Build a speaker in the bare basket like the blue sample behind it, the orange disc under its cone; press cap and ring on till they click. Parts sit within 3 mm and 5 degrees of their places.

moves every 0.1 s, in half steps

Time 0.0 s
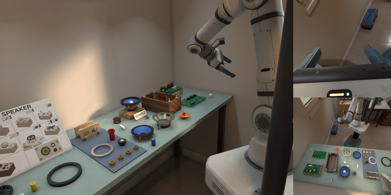C519 R604559506581558511483540410110e589481424

hold
B503500500
B510500500
B519500500
B529500500
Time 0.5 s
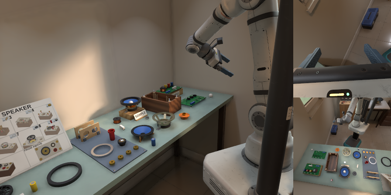C519 R602559511581558511483541410110e588481428

B537500500
B542500500
B546500500
B548500500
B548500500
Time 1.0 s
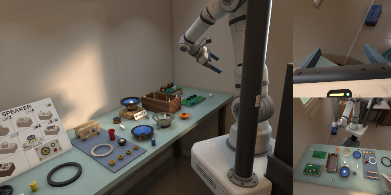C519 R596559530581558511483540410110e581481449

B544500500
B539500500
B531500500
B522500500
B512500500
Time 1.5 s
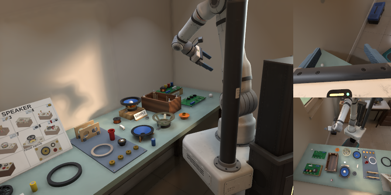C519 R590559548581558511483540410110e576481466

hold
hold
hold
hold
R492514503500490504460
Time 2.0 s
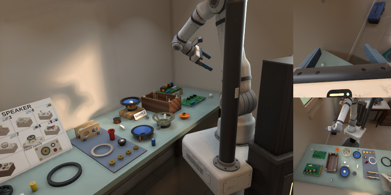C519 R590559549581558511484540410110e575481467

R481530506499478508460
R473540509499468512460
R471544511497464512500
R471546511494464513460
R469548508494464513460
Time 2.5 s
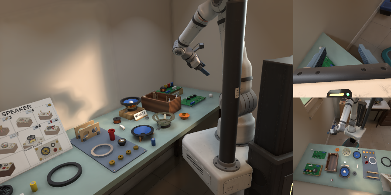C519 R583570551569566531506537407078e576481463

R469548508494464513460
R469546508493464511468
R469546508491464511500
R469546508491464511500
R469546506489464509500
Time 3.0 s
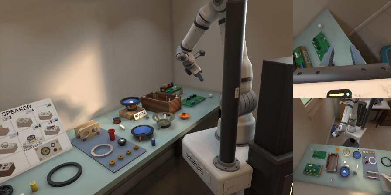C519 R574583553549575545533532411041e577480461

R469546506489464509500
R469546506489464509500
R471544505487464507500
R471544505487462505500
R469544504487464505500
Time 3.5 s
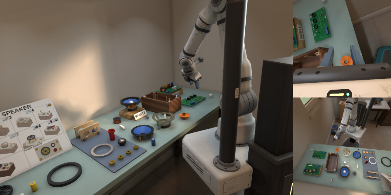C519 R567595554530582549559525423041e576481464

R469544504485464504500
R471544503486464502500
R471544503486464500500
R471544503486464500500
R471544503486464498500
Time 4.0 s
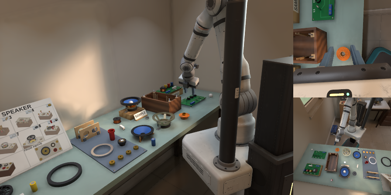C519 R559606555514589545581516443041e574483472

R474544501486464498500
R474544501486464496500
R476546501488464497500
R478548501489464495500
R482548500487464492500
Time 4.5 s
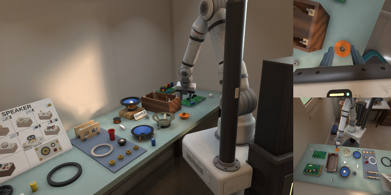C519 R553618555504593537595507470041e570487482

R484548498487464492500
R486548498489466493500
R488552499493474493500
R490552499495482495500
R494542499
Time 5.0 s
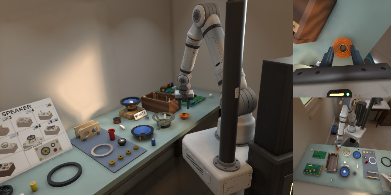C519 R549631555502595530600500493041e565494494

R498528500
R500514500500500500500
hold
hold
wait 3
R502498500
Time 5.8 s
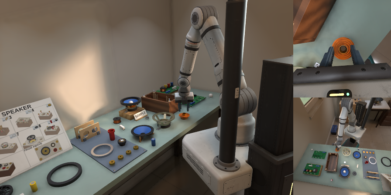C519 R549634555502595530600500493041e564496497

hold
R500498502
hold
R500500500
hold
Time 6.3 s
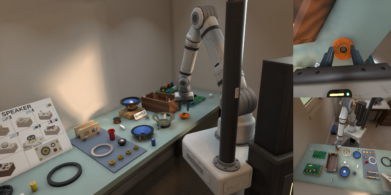C519 R549634555502595530600500493041e564496497

R502508498
R502518496
R502526496
R502526496
R500522498
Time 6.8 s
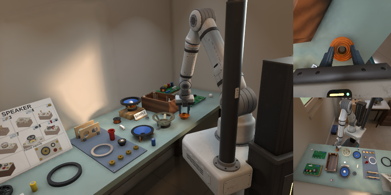C519 R550639555502595530600500493041e563498500

R500514500
hold
hold
hold
R500500500500500498481
hold
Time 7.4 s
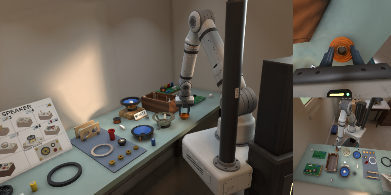C519 R550640555502595530600500493041e562499501

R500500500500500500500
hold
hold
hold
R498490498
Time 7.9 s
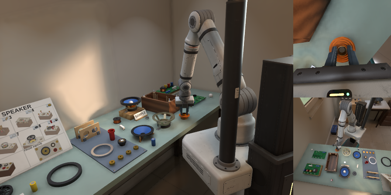C519 R550640555502595530600500493025e562499502

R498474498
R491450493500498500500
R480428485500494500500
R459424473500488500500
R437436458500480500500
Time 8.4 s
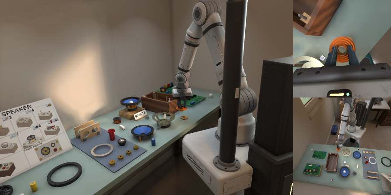C519 R544625551501595530600500499025e565491490

R419458450500476500500
R408480445500472500500
R406500442498472500500
R408514443498472500500
R423526451500476502500
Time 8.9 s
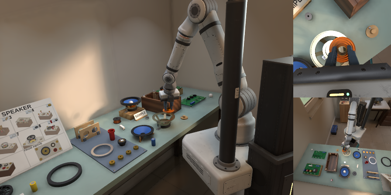C519 R521623536494595529597499523025e558489480

R442536463500482502500
R464538478500490502500
R481532490
R495522495498498500500
hold
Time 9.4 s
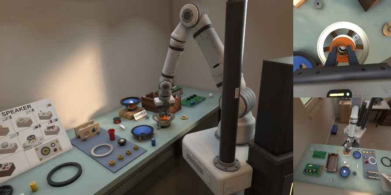C519 R514630532492596528595500530025e550493482

hold
hold
R504510502
R503520504
R503524504
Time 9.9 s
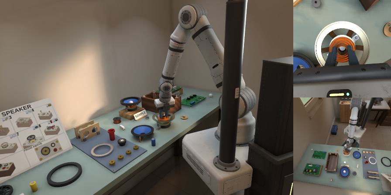C519 R515633533492596528595500530025e549494484

R500518502
R500516500
R500514500
R500508500
R500502500502500500500
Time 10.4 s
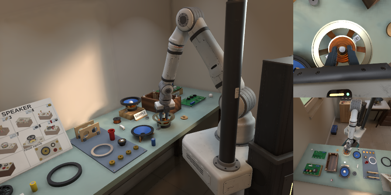C519 R515637533492596528596500530025e547496487

hold
hold
hold
R500504498
R500508498500500500511
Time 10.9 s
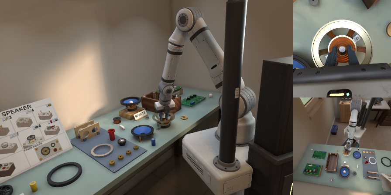C519 R515637533491595529596500530025e546496487

R500508500
hold
hold
R500496500
R500482500
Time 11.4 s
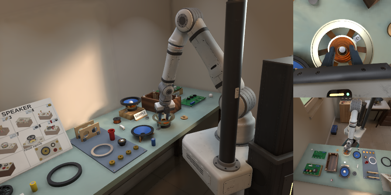C519 R515637533491595529595500530036e546497487

R496466498500498500500
R489456489496496500500
R478452481492494497530
R458454463488486497500
R436460444483478494500
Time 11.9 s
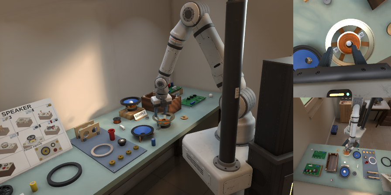C519 R509626527492597523593500537051e550492480

R420476430481474492500
R410492425479472491500
R411506423479472491500
R416516427481474490500
R432530442485478490500
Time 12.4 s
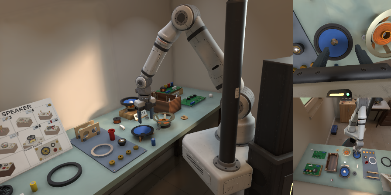C519 R487626509497600505582499557066e540494474

R451540458487486492500
R475540477493492495500
R489530491
R498516498
hold
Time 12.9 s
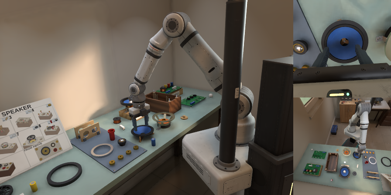C519 R482633504500600500579499562066e530501476

hold
hold
R503508504
R507518509
R507520509
R503516504500500500516
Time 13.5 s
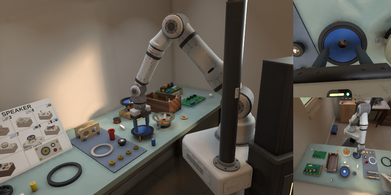C519 R483636506500600500579500562066e530502477

R502508500
hold
hold
R500500500
hold
R500498500
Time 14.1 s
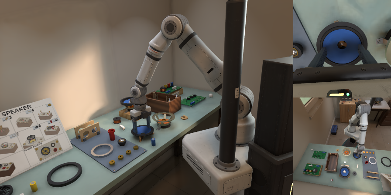C519 R483637506500600500579500562078e529503478

R502482500
R504464502
R515442512500504500500
R529428524500510502500
R550434540498516500500
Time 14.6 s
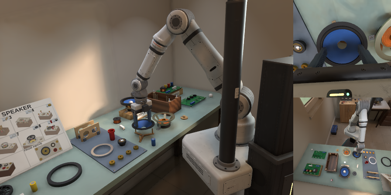C519 R486627508500600500581500559078e536497476

R568452553498522500500
R577476564500526500500
R581490566500526500500
R579504564500526498500
R573512561500526498500
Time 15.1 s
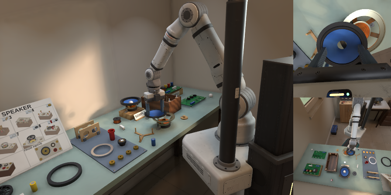C519 R505620524500600499592501540078e549492480

R561522550502520498500
R544528536502514500500
R524528519500508500500
R511524509
hold
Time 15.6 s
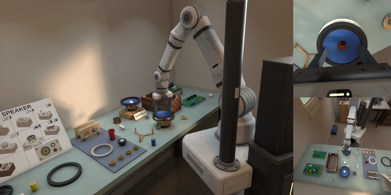C519 R515627532500600499596501529078e551495487

R500504500
hold
hold
hold
R500504498
R500508498
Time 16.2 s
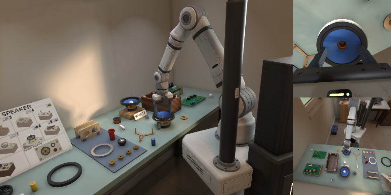C519 R515628532500600499596500529078e550495488

R500510500
R500508500
R502510500
R500514500
R500510500
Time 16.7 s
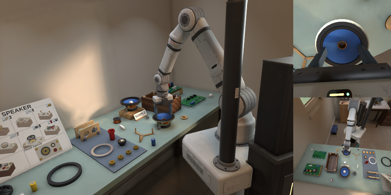C519 R515631532500600499596500529078e549496489

R500504500
hold
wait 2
R500500500500502500490
hold
hold
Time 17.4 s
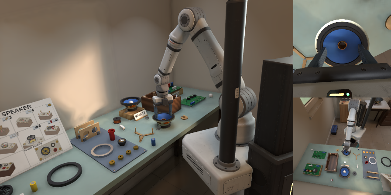C519 R515631532500600500596500528075e549497489

hold
R500498500
R502482500
R503460504
R514436516502504500500
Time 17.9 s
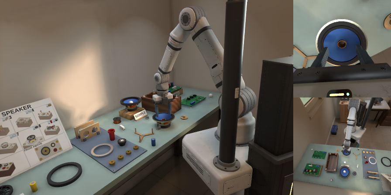C519 R515627532500600500596500529069e551495488

R528422532504510500475
R550430552506518501500
R566452568506524501500
R575478580508526501500
R577492584508526501500
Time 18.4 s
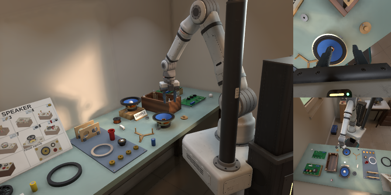C519 R529613546499600505599500513047e562490485

R579500584508526499500
R579500584508526499500
R579500584508524499500
R581500584508522499500
R581500584506522499500
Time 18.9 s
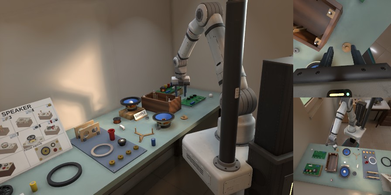C519 R549613568501599511600500491044e569493495

R579500584506522499500
R579500584508520497500
R579500584508518497500
R581500584508518497500
R581500584508518497500
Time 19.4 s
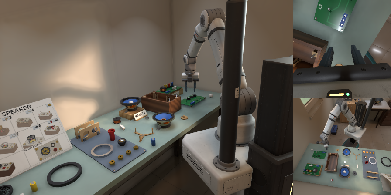C519 R570613590505599516596500473044e577500506

R579498582508516497500
R579498582508514497500
R579498584508514497500
R581500584506514497500
R581500582506514497500
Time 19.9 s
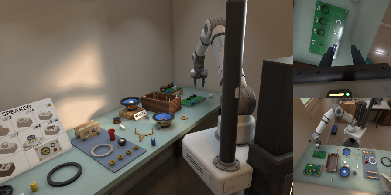C519 R590613612509597521592500460044e585510518

R581500582508512497500
R579498582508512497500
R579502582507510495500
R577514582507510495500
R573532577506510497500
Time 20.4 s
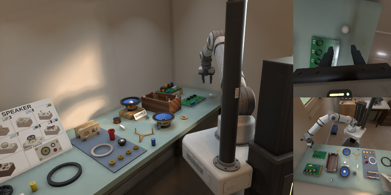C519 R611614633515596526587500451044e593527530

R559556561508508497500
R543578543509504495500
R521580525
R509572511
R502550502502502498500
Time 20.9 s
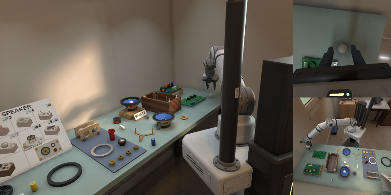C519 R621631643518594529585500448044e598546539

R500532500
R498514500
hold
hold
hold
hold
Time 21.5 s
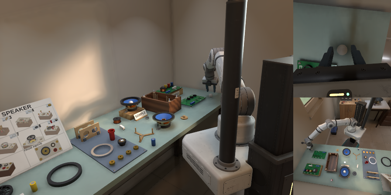C519 R621636643519594530585500447044e598548539

R500510500
R498520500
R498530500
R498530500
R500524500
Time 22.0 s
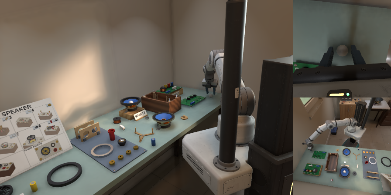C519 R620641643519594529585500447044e598551540

R500516500
hold
hold
hold
R500500500500500502484
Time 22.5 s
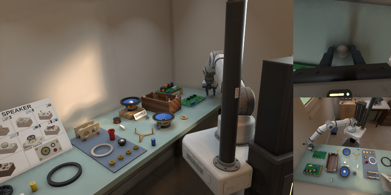C519 R620643643519594530585500447044e598553541

hold
R502500500500500500500
hold
hold
hold
R500490500
